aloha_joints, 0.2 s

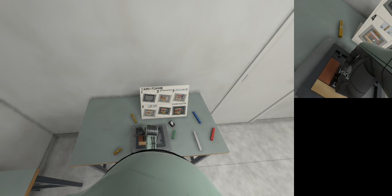R joints -6 -8 106 7 -74 -7, 458 88 29, -23 1 -97, 94 25 -22, 7, tips 22 37 129, 24 71 131, 8 54 76, -13 51 67. Torso joints 843. Base. Head 10 50. Camera 106 13 939, 63 11 -77, 17 -99 0
[-0.112, -0.144, 1.851, 0.122, -1.294, -0.130, 0.06, 0.022, 0.037, 0.129, 0.024, 0.071, 0.131, 0.008, 0.054, 0.076, -0.013, 0.051, 0.067, 0.843, 0.000, 0.000, 0.000, 0.169, 0.873]

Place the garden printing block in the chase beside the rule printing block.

[-0.115, -0.148, 1.855, 0.121, -1.294, -0.128, 0.00, 0.023, 0.044, 0.126, 0.025, 0.065, 0.128, 0.008, 0.054, 0.076, -0.013, 0.051, 0.067, 0.843, 0.000, 0.000, 0.000, 0.169, 0.873]
